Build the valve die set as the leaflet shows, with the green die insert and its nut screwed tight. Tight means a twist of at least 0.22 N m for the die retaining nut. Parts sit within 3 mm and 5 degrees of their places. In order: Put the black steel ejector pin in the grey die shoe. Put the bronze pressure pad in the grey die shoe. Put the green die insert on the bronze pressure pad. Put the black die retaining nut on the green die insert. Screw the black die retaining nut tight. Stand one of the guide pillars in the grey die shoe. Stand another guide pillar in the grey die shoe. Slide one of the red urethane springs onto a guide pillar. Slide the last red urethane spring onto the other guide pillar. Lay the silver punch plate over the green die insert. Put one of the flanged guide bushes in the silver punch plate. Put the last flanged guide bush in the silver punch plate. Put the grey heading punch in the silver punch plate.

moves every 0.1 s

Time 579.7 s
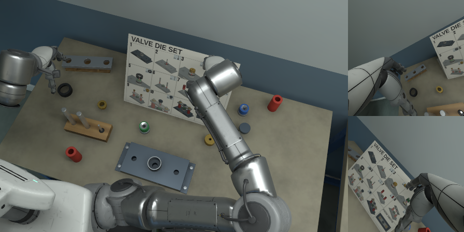C566 R525719376500600500500500600104t509490633i525612635m507613635r489613631e543668263 L403712380500600500500500400104t509510633i525388635m507387635r489387631e312662354

R499499499 L499499499
B497497497
B490490490
B481480481
B472471472
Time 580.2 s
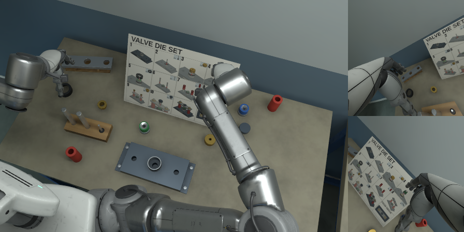C566 R534718366500600499504501600104t509490633i525612635m507613635r489613631e547668255 L412712375501600499496499400104t509510633i525388635m506387635r489387631e320662352

B464463465
B459459460
B457457458
B458458458
B461461461
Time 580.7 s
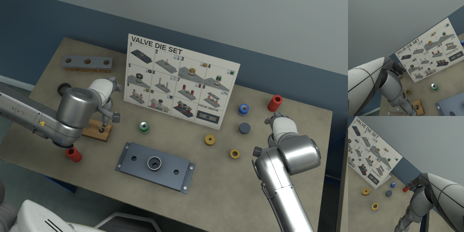C566 R569719326499600500518500598104t509490633i525612635m507613635r489613631e566668212 L449711351500600500482500402104t509510633i525388635m507387635r489387631e355662341

B466466466
B474473474
B483482483
B493493493
hold
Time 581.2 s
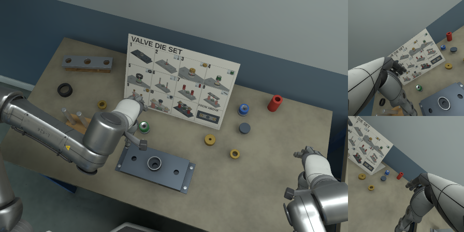C566 R586719300499600500526500597104t509490633i525612635m507613635r489613631e574668187 L469711335500600500474500403104t509510633i525388635m507387635r489387631e373662333

hold
hold
hold
hold
hold
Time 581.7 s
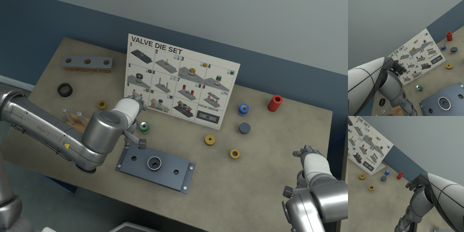C566 R585719300500600500526500597104t509490633i525612635m507613635r489613631e573668187 L469711335500600500474500403104t509510633i525388635m507387635r489387631e374662333

hold
hold
hold
hold
Li499500500m500507500r500502500
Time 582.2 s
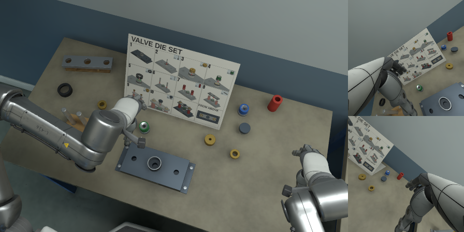C566 R585719300500600500526500597104t509490633i525612635m507613635r489613631e573668187 L468712335500600500474500403104t509510633i525388635m507388635r489387631e374662333

Li496500500m499528494r499521500
Li493500500m499554474r499555485
Li493500500m500555451r500563458
Lm501534457r501545444
Lm501511476r502516457
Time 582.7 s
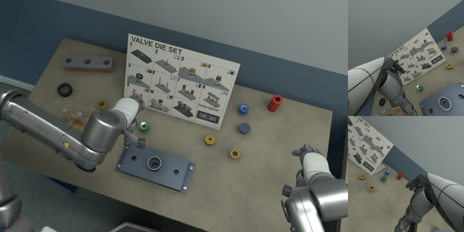C566 R585719300500600500526500597104t509490633i525612635m507613635r489613631e573668187 L468712335500600500474500403074t509510633i517388634m506451591r488454592e374662333

Lm501503492
Lm500501494r501500494
Lr500500498
hold
Rr500491501
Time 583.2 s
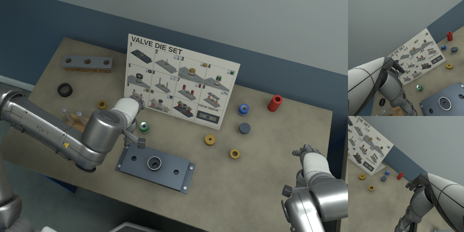C566 R585719300500600500526500597104t509490633i525612635m507613635r489613631e573668187 L468712335500600500474500403073t509510633i517388634m506453580r489457572e374662333

Rr499460495
Ri501500500r500434467
Rr500444446
Rr502472451
Rr501495474
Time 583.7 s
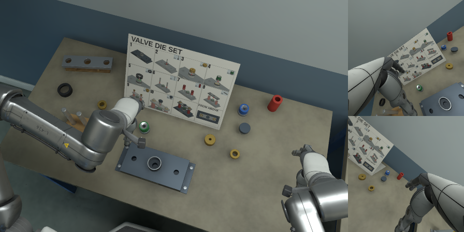C566 R585719300500600500526500597104t509490633i526612635m507613635r489543582e573668187 L468712335500600500474500403073t509510633i517388634m506453580r489457572e374662333

Rr501499492
Rr500500495
hold
hold
hold
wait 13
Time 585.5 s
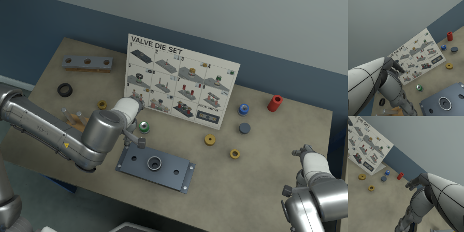C566 R585719300500600500526500597104t509490633i526612635m507613635r489543572e573668187 L468712335500600500474500403073t509510633i517388634m506453580r489457572e374662333

R489517495500494500500t500503501i500499501m500499500 L492504512500503500500t500497500i499505501
R479536492500488500500t501506501i500495501m500495500 L486510525500507500500t501494501i500509502
R472542497500484500500t501509501i500492501m500492500 L480515535500509500500t502491501i500512501
R470541504500482500500t502510500i500491500m500490500 L476518539500510499500t502490500i500512500
R471538512500481500500t502509499m500490500 L473523538500511499500t502489500i500511500
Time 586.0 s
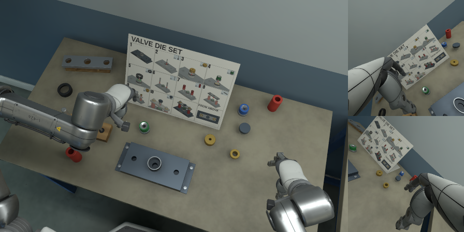C566 R573738300500600500500500600085t510501634i525601638m506603635r489543572e574669187 L459719351500600499460499408055t511499634i516403635m506453580r489457572e361672336

R472533518501481500500t501509500m500489500 L471527532501512500500t502490500i500510500
R473528523501481500500t501509500i500497499m500489500 L469531522501513500500t502490500i500510500
R473524526500481500500t502510500i500493499m500489500 L466534514500513499500t502490500i500510500e458527490
R473520529500481500500t501508500i500490500m500495500 L465536507500512499500t502490500i500511500e458524486
R473519531500481500500t501503500i500490500m500495500 L464537502500511499500t502490500i500511500
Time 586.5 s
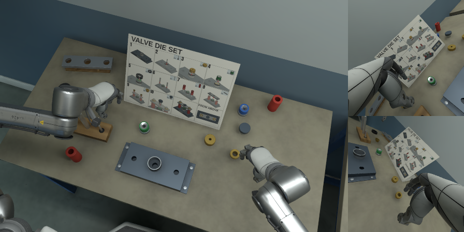C566 R559752314500600500465500594060t513514634i526592636m506589635r489543572e590688204 L442737361500600500440500420031t513484634i517419636m506453580r489457572e339687332

R474518533500481500500t500502500i500495500 L466537498500510500500t502492500i500511500
R474518534501481501500i500496500 L468537496500510500500t501493500i500511500
R474519533501481500500t500504500m500498500r500500499 L470536496500509500500t501493500i499506500
R474518532501481500500t501513499i500494500m500494499r500500497 L473534496500508499500t502491501i500505500
R474518532500481500500t500501500i500499500m500499500r500501500e497533554 L479530497500507499500t500497500
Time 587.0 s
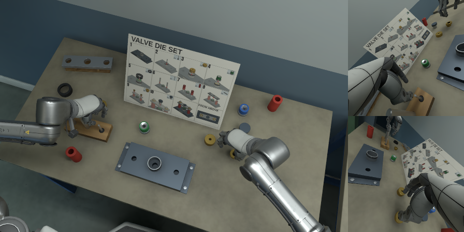C566 R545763333500600500433500575046t514522634i526584636m506583635r489543570e596714231 L427757359500600500427501432013t515471634i516430636m507453580r489457572e322698322

R474519533500481500500t500497500r500500501e493530553 L485526497499505500500t500493498i501512497m500500499r500500498
R475520533501481500500e489531551 L492516498t500499500i500501500m500499500r500500499
R476522531501482500500 L498505499t501497500m500500501
R480523525501485499500 Lm500500501r500500501
R486521517501489499500 Lt500492498i501507497m500500499r500500499
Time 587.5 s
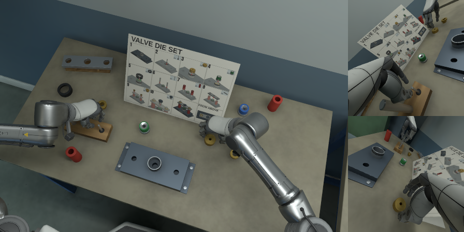C566 R534774348500600500414500551053t513516634i526586636m506585635r489543572e590729257 L424763359500600500425500434009t516468634i517433636m507453581r489457571e319701320

R492513508 Lt500498500i500499500m500500499r500500501
hold
Lr500500501
R501499499500500500500
hold
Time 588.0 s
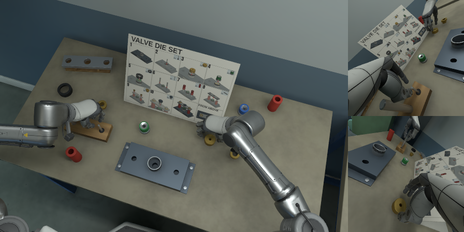C566 R532777351500600500412500547053t513516634i526586636m506585635r489543572e588732261 L424762359500600500425500434007t516466634i517433636m507453580r489457572e319701320

hold
hold
hold
R500498498 L500498498
R500497497
hold
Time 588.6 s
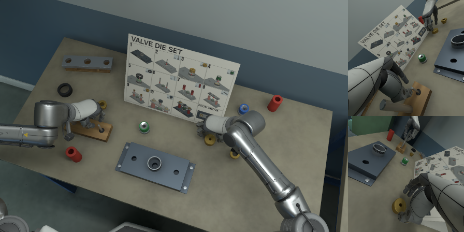C566 R532777350500600500412500547053t513516634i526586636m506585635r489543572e588732260 L424762359500600500425500434007t516466634i517433636m507453580r489457572e319701320

hold
hold
L501509499501500500500
L502519499
L501521500
L500517500
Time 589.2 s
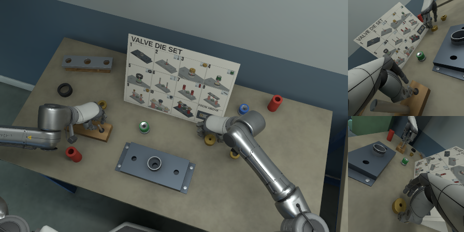C566 R532777350500600500412500547053t513516634i526586636m506585635r489543572e589732260 L425768359500600500425500434007t516466634i517433636m507453580r489457572e319705321

L499510499
L499503498
hold
L500499499t500499500i500502500
Lt501496500i500505500
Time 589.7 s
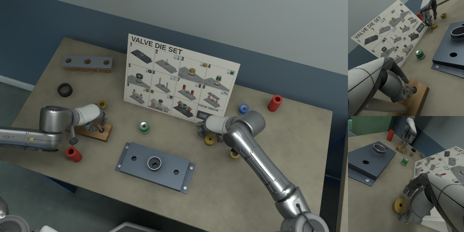C566 R532777350500600500412500547053t513516634i526586636m506585635r489543572e589732260 L424771359500600500425500434006t516466634i517433636m507453580r489457572e319707321

Li500505500
Lt500496500i500506500
Lt501497500i501506500
Lt501497500i501506500
Lt500499501i500503500
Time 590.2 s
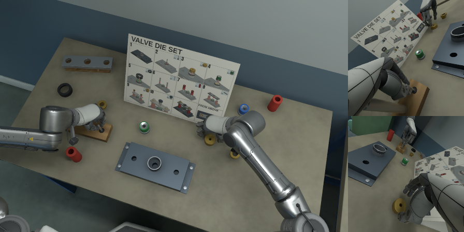C566 R532777350500600500412500547053t513516634i526586636m506585635r489543572e589732260 L425771359500600500425500434000t517462634i518440637m507453580r489457572e319707321

Lt500497499i501505498r500500499
Lt501492497i502509496m500500497r500500497
Lt501488495i502511495
Lt501488496m500500496r500500497
Lt501488496i501511496m500500497r500500497
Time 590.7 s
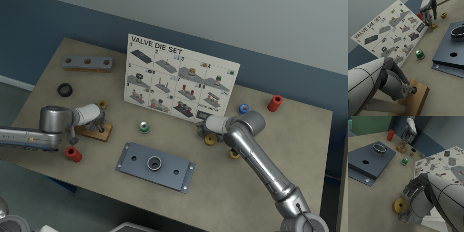C566 R532777350500600500412500547053t513516634i526586636m506585635r489543572e589732260 L424771359500600500425500434000t517461634i518442635m507453577r489457569e319707321

L500497499t501489497m500500497r500500497
L500490499t501489497m500500497r500500497
L500482499e501487499
L500479498t501489496m500500497r500499497e500484498
L500479498
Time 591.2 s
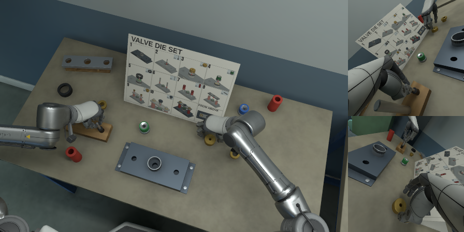C566 R532777350500600500412500547053t513516634i526586636m506585635r489543572e589732260 L425765359500600500425500434000t517461634i518441635m507453572r489456564e319702321

L500486499t501489496m500500497r500499497
hold
Lt501489497m500499497r500499498
hold
L502498499500501500500
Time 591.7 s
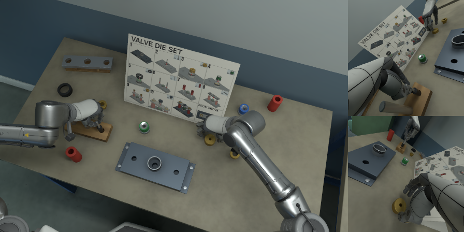C566 R532777350500600500412500547053t513516634i526586636m506585635r489543572e589732260 L425762359500600500425500434000t517461634i518441635m507451568r489455561e319700320

L514491497500504500500t501489496r500499499
L528483496500508499500
L542483495500511499500
L551486494501513499500
L554489489501514499500e543498530
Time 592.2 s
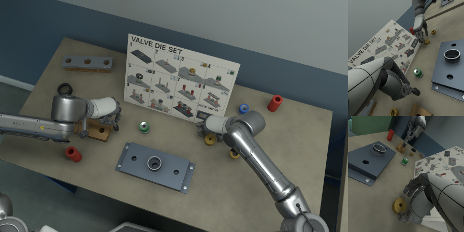C566 R532777350500600500412500547053t513516634i526586636m506585635r489543572e589732260 L445755357501600500414501449000t517460634i518441635m507451568r489454560e331699331

L553490483501514499500
L549491475501515499500
L544492467501515498500
R499499499 L536494460500514498500
L529495456500513498500
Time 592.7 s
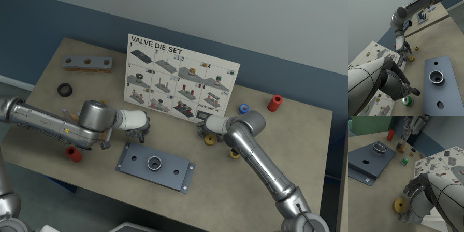C566 R532777350500600500412500547053t513516634i526586636m506585635r489543572e589732260 L469752341502600501404503474000t517460634i518441635m507451568r489454560e353698342

L523497458501512499500e527498509
L518499463501510499500
L514502469500508499500
L511505476499506499500
L506507485499504499500
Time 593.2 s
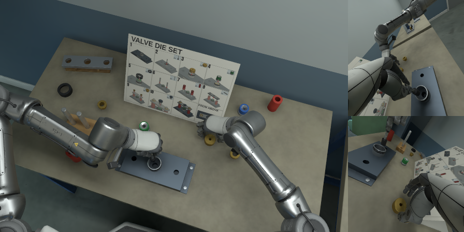C566 R532777350500600500412500547053t513516634i526586636m506585635r489543572e589732260 L478753324504600501401504489000t517460634i518441635m507451568r489454560e365699346

L502508492500502499500
hold
L499501498
hold
hold
